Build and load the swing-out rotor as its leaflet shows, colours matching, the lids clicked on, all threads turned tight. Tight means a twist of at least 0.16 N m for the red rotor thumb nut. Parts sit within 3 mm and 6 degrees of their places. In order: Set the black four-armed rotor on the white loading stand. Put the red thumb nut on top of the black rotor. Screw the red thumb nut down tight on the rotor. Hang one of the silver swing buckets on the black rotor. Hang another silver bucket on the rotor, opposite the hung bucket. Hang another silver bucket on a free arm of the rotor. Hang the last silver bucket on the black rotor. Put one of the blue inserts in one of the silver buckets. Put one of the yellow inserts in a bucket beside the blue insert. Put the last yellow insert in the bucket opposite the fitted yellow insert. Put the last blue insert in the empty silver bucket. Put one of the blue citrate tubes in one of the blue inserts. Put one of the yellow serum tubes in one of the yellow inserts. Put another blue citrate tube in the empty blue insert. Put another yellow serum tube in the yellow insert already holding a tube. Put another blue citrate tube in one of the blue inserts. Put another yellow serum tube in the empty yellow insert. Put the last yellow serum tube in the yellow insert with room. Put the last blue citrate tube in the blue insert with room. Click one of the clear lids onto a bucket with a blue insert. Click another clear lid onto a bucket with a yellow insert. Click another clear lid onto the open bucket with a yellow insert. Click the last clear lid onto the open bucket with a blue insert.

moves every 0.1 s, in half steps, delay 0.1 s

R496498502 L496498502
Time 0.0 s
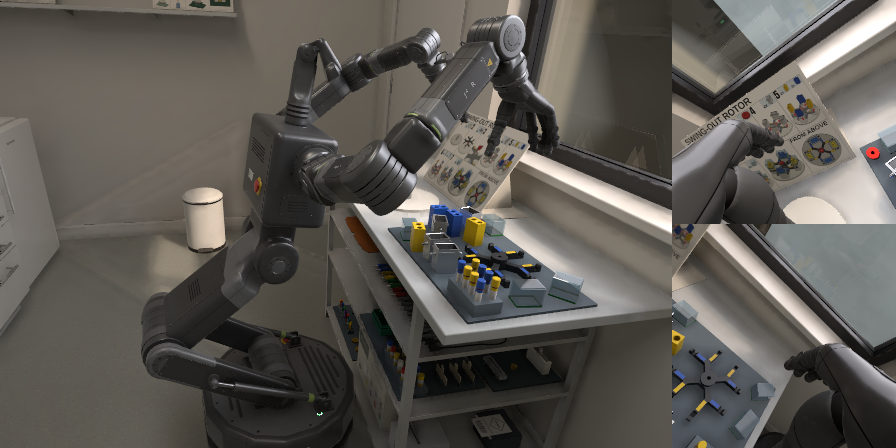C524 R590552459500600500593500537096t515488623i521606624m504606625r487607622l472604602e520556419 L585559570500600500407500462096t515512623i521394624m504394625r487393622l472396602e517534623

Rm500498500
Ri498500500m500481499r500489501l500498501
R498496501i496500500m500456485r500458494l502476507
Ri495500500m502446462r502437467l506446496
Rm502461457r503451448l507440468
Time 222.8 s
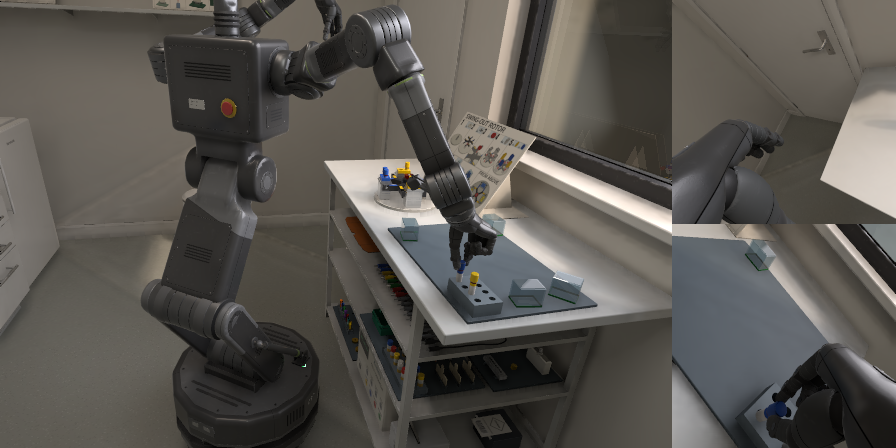C524 R574614457500600500582500557004t515532624i516559625m506543574r490540565l479539559e519504468 L497508664500600500460500408096t515512623i521394624m504394625r487393622l472396602e421504649

Ri502490496m500500497l501500497
R497492504i502489497m500500497r500500497
R497482504m500500497r500500497l501501498
R499464503m500500497l500500498
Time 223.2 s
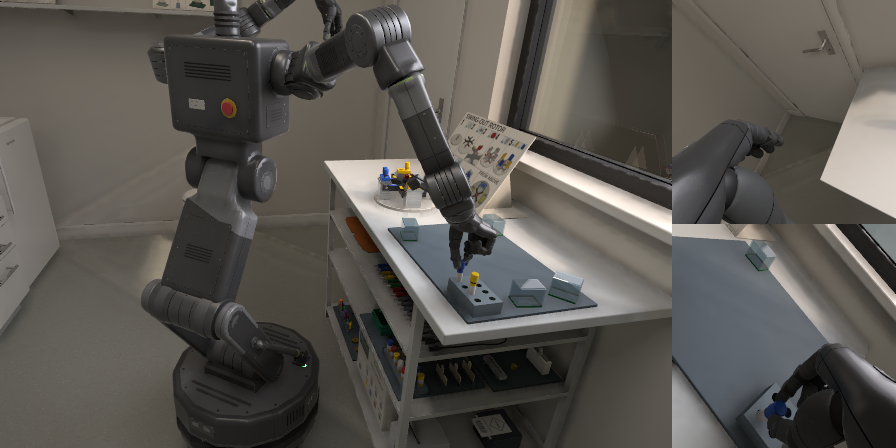C524 R574613457500600500582500557004t515533624i516559626m506543570r490540561l479540556e519503468 L497508664500600500460500408096t515512623i521394624m504394625r487393622l472396602e421504649

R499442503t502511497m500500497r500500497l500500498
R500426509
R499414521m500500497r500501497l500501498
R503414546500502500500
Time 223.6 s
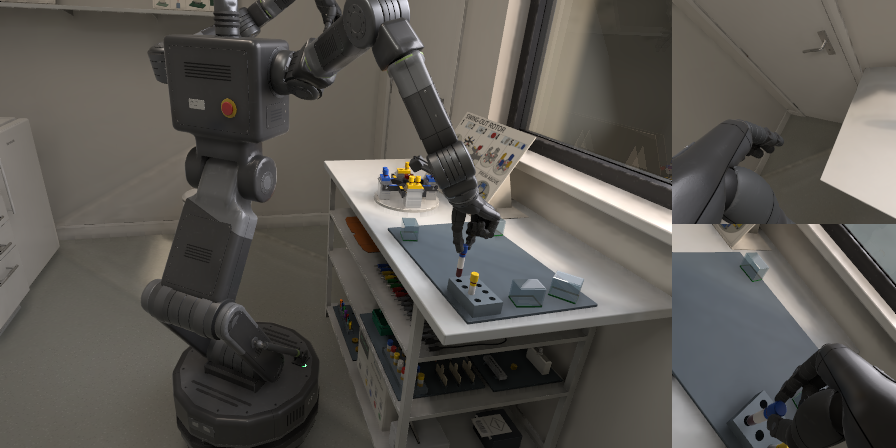C524 R574600458500600500582500557004t515532624i516559626m506544566r491541558l479540553e518492472 L497508664500600500460500408096t515512623i521394624m504394625r487393622l472396602e421504649

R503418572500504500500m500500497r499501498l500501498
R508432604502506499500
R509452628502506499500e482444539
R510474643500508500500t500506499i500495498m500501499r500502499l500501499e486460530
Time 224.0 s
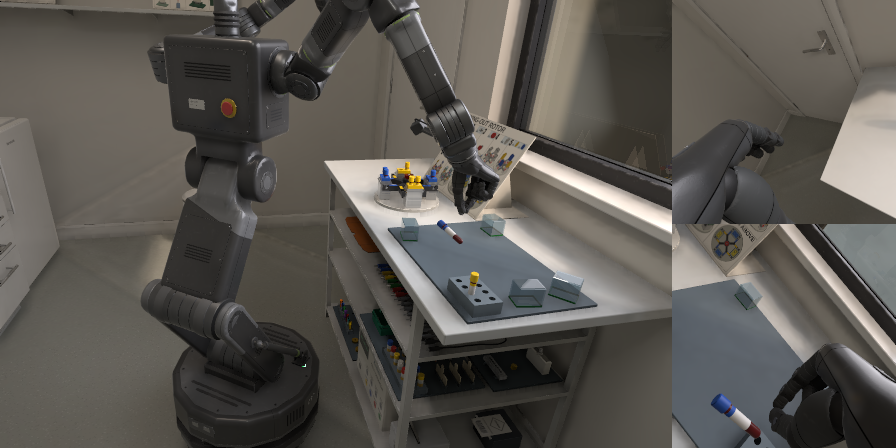C524 R576586480500600500584500554000t516540622i517551624m506544563r490541556l478541551e514477481 L497508664500600500460500408096t515512623i521394624m504394625r487393622l472396602e421504649

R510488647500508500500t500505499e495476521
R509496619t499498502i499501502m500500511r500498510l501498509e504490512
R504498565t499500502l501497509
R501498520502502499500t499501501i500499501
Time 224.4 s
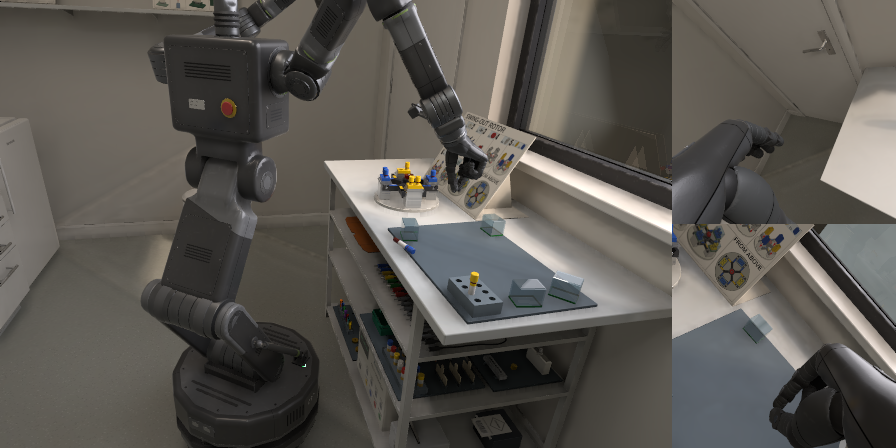C524 R577585499500600499586501551000t515538624i516553626m507543572r490540564l479539558e513474484 L497508664500600500460500408096t515512623i521394624m504394625r487393622l472396602e421504649

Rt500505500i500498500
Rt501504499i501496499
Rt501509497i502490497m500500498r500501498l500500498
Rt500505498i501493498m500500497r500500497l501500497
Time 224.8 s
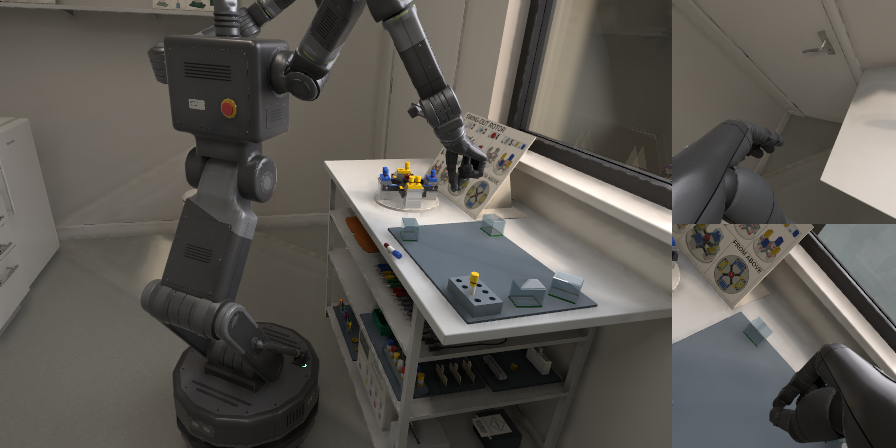C524 R577585499500600500586500550000t515541624i517552626m506544574r490540565l479539559e513474484 L497508664500600500460500408096t515512623i521394624m504394625r487393622l472396602e421504649

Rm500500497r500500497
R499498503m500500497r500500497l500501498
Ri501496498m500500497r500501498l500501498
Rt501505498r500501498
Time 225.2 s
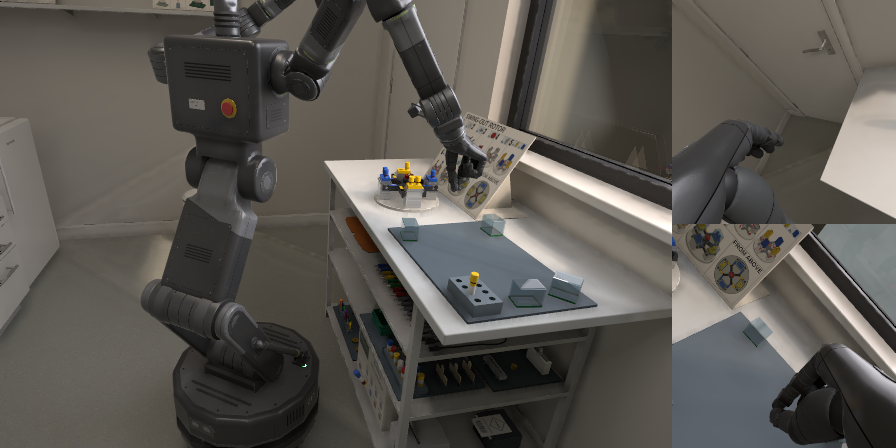C524 R577585499500600500586500550000t515540625i517550625m507544569r490540562l479540556e513474484 L497508664500600500460500408096t515512623i521394624m504394625r487393622l472396602e421504649

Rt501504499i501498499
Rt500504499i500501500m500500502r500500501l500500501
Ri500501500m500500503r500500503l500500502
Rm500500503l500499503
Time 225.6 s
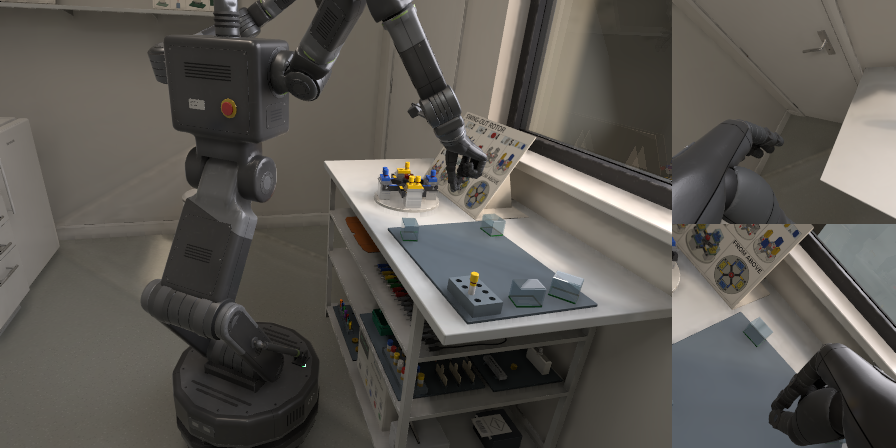C524 R577585499500600500586500550000t515538625i517549625m507544570r490541562l479540556e513474484 L497508664500600500460500408096t515512623i521394624m504394625r487393622l472396602e421504649

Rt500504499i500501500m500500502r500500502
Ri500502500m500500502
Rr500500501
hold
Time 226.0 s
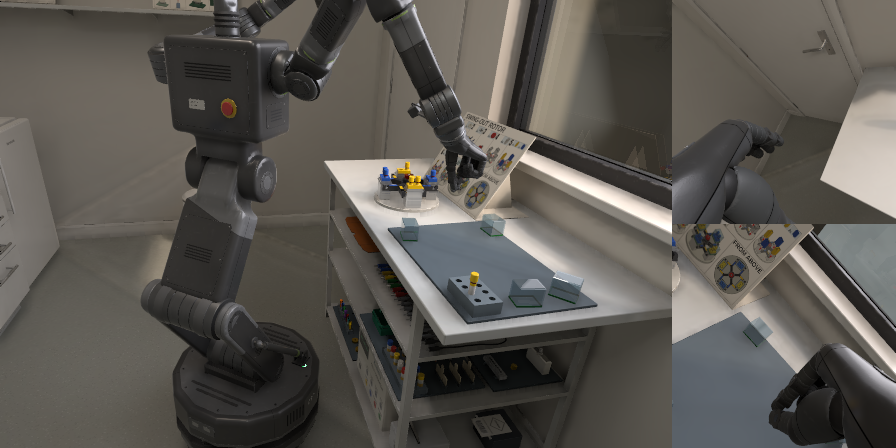C524 R577585499500600500586500550000t515538625i518550625m506544573r490541564l479539558e513474484 L497508664500600500460500408096t515512623i521394624m504394625r487393622l472396602e421504649

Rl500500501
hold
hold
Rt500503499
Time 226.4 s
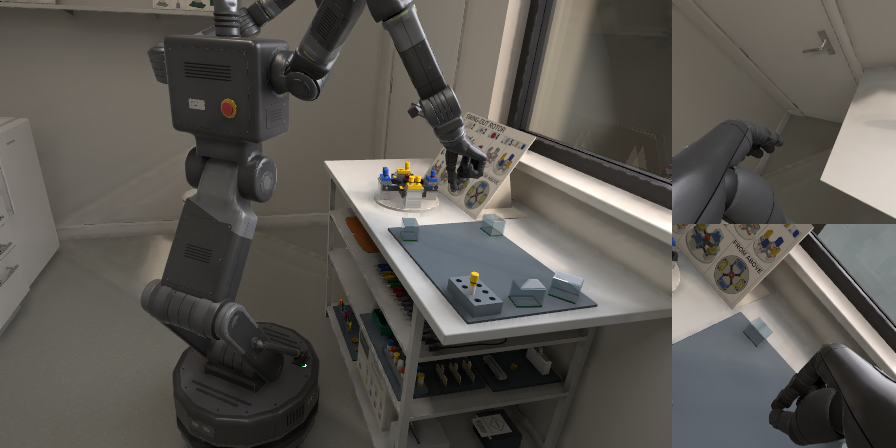C524 R577585499500600500586500550000t515538625i518550625m506544573r490541565l478539559e513474484 L497508664500600500460500408096t515512623i521394624m504394625r487393622l472396602e421504649

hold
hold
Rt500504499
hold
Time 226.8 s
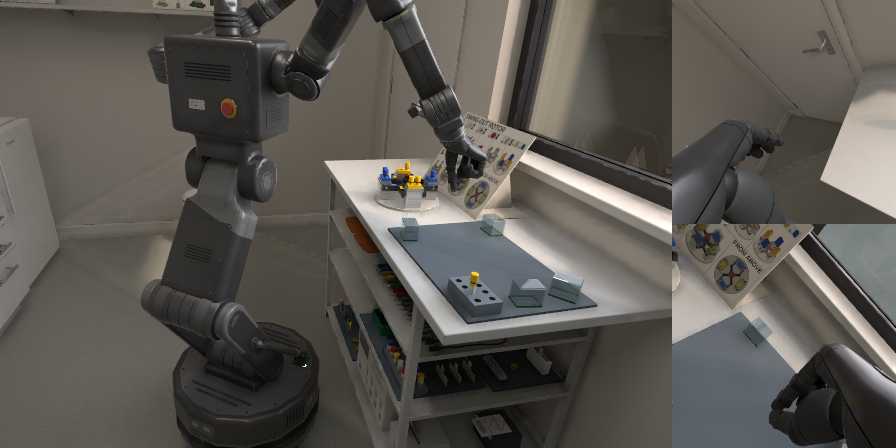C524 R577585499500600500586500550000t515538625i518550625m506544573r490541565l478539559e513474484 L497508664500600500460500408096t515512623i521394624m504394625r487393622l472396602e421504649

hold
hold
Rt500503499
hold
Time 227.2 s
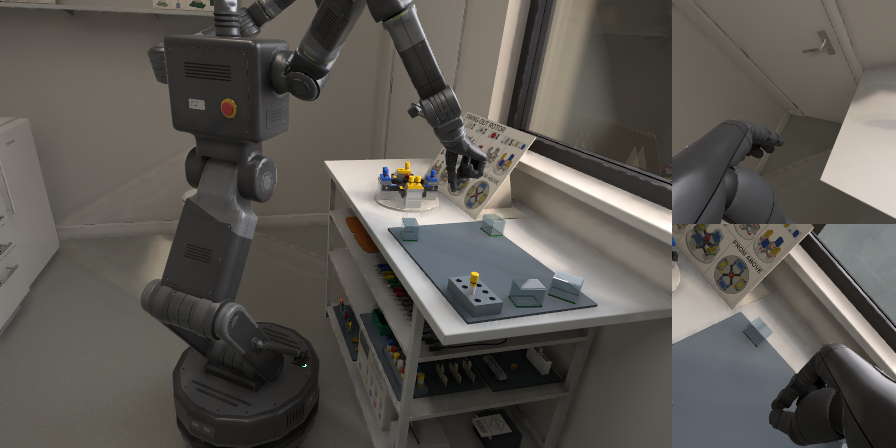C524 R577585499500600500586500550000t514538625i518550625m507544572r490541564l479539558e513474484 L497508664500600500460500408096t515512623i521394624m504394625r487393622l472396602e421504649

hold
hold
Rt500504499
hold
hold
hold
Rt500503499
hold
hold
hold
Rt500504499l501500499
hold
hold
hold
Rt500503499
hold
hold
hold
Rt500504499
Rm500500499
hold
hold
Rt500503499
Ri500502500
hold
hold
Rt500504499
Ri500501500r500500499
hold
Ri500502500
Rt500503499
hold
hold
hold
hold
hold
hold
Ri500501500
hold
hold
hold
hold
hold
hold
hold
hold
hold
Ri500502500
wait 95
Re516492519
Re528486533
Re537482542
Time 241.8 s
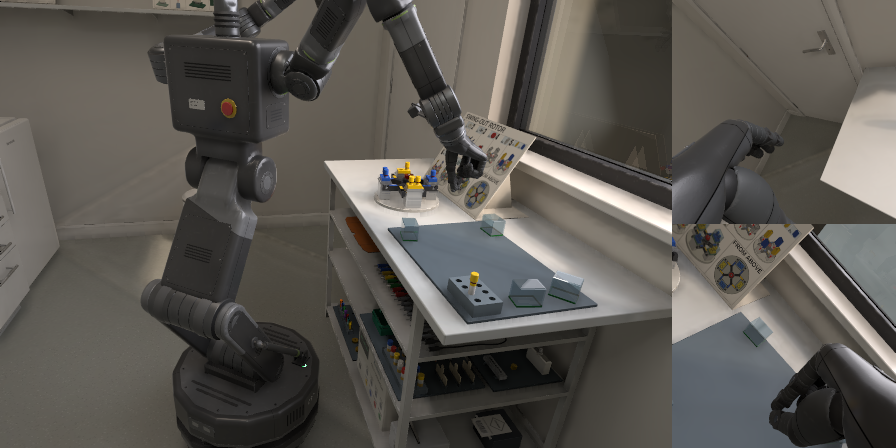C524 R577585499500600501586500550000t514538625i518550625m507544572r490541564l479539558e515472487 L497508664500600500460500408096t515512623i521394624m504394625r487393622l472396602e421504649

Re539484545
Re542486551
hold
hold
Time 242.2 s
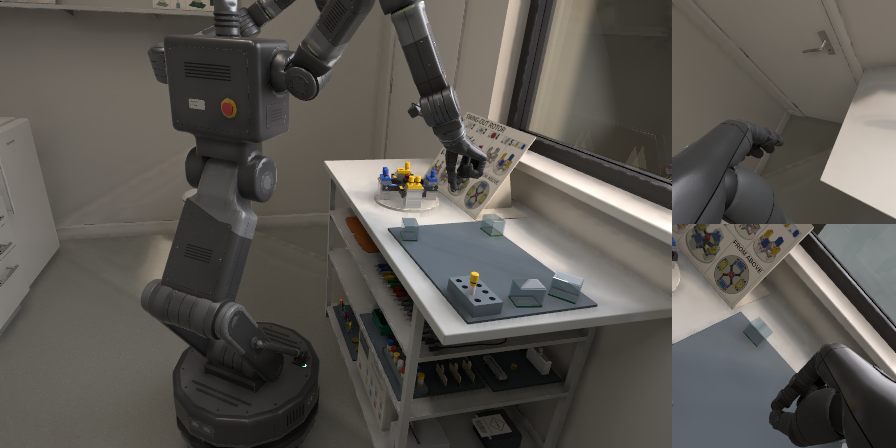C524 R577585499500600500586500550000t514538625i518550625m507544572r490541564l479539558e522470495 L497508664500600500460500408096t515512623i521394624m504394625r487393622l472396602e421504649

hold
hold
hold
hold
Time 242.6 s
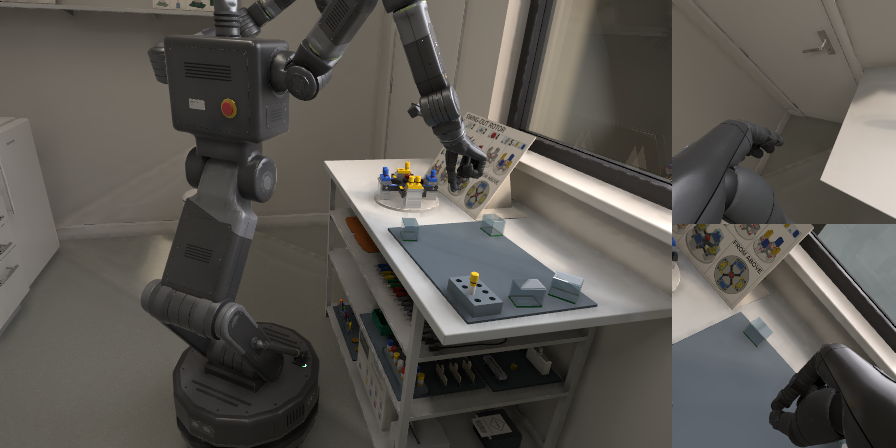C524 R577585499500600500586500550000t514538625i518550625m507544572r490541564l479539558e522470495 L497508664500600500460500408096t515512623i521394624m504394625r487393622l472396602e421504649

hold
R498498492500506500500
R497498477500514500500t500499499i499506501
R499498449500526500500t500491500i499515502m500500501r500500501l500500501
R498498425500536500500t500486499i498520501m500500502r500500502e508502503
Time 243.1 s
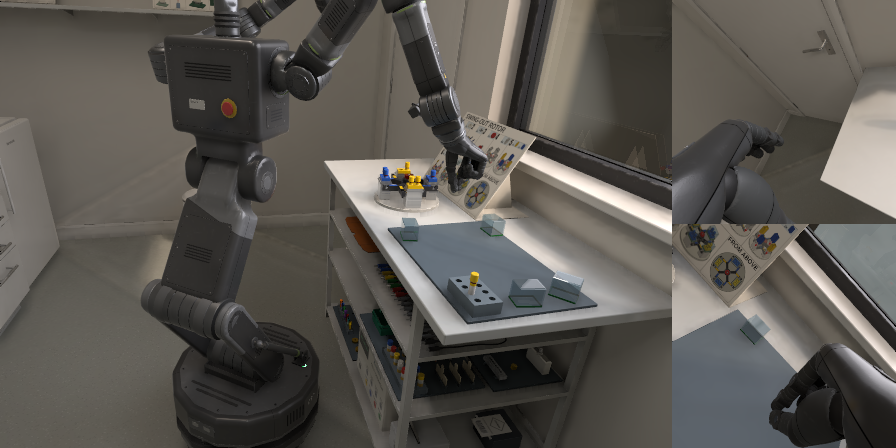C524 R577585496500600501589500545000t514537624i518551625m507544572r490541564l479539558e521470494 L497508664500600500460500408096t515512623i521394624m504394625r487393622l472396602e421504649

R498498400500550500500t500488500i498519501l500500501e534502527
R496500383498560501500i498509498e560510548
R499508375498564501500t500498500i499502498e573528541
R498522373497564499500t501500500e561544509
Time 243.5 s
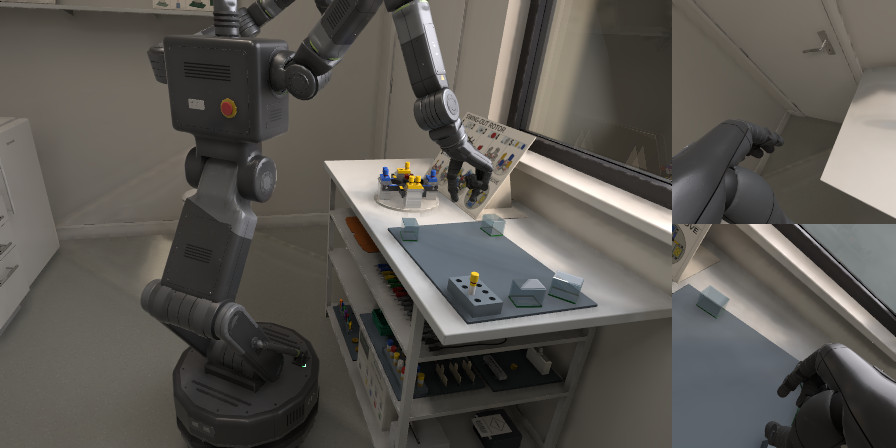C524 R577586475500600501599500511017t514524624i515570626m507544574r490541566l479539559e530472501 L497508664500600500460500408096t515512623i521394624m504394625r487393622l472396602e421504649

R499546379497562499500e546562476
R498568386498558501500t500501500
R497582407500548500500
R498578434497534499500
